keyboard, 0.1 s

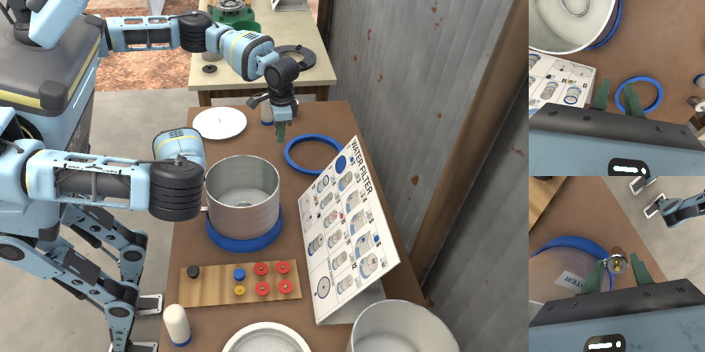R -229 846 785, 0 100 0, -93 0 36, 46. L 39 739 940, 0 100 1, -11 -1 99, 26. Base. Camera 962, -1 69 72, 100 1 0

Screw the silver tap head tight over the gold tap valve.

R> q1
